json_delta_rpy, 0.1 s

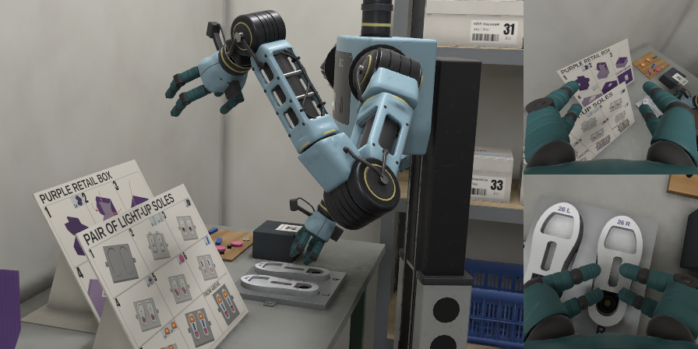R 182 -123 49, 50 -7 -86, -13 -99 0, 20, tips 19 -18 109, 19 17 108, -19 17 109, -19 -17 108. L 410 199 455, 44 -69 -57, -85 -53 0, 85, tips 19 51 131, 19 -51 131, -19 -51 131, -19 51 131. Base. Camera 383 1580 592, -7 -98 -19, -100 6 3

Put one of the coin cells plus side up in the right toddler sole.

{"right": {"position": {"x": 16.4, "y": -12.4, "z": 7.0}, "rotation": {"roll": 0.2, "pitch": 1.0, "yaw": -1.1}}, "left": {"grip": 0.77}}
